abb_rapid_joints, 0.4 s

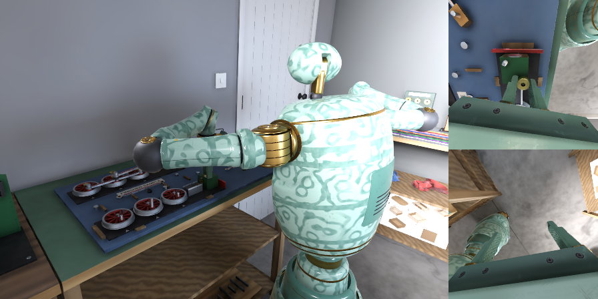R joints 105 135 -76 131 145 -130 -121, 169 -530 132, 2 -2 -100, -27 -96 1, 98. L joints 93 55 -77 132 -131 121 113, 387 208 82, 0 0 -100, -98 22 0, 23. Torso joints 254. Base. Camera -324 817 508, 67 -66 -33, -70 -72 1
T_ROB_R: MoveAbsJ [105.3,135.1,-76.2,131.2,144.7,-129.7,-121.1], vmax, fine, tool0;
T_ROB_R: g_MoveTo 97.6;
T_ROB_L: MoveAbsJ [93.3,54.8,-77.0,132.1,-130.6,120.8,113.0], vmax, fine, tool0;
T_ROB_L: g_MoveTo 23.1;
Set_torso [253.9];
Set_base [0.0,0.0,0.0];

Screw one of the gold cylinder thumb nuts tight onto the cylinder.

T_ROB_R: MoveAbsJ [105.2,135.1,-76.1,131.1,144.8,-129.7,-121.1], vmax, fine, tool0;
T_ROB_L: MoveAbsJ [101.0,55.4,-85.7,131.9,-124.9,113.7,65.1], vmax, fine, tool0;
T_ROB_L: g_MoveTo 0.1;
Set_base [-0.1,0.1,0.0];
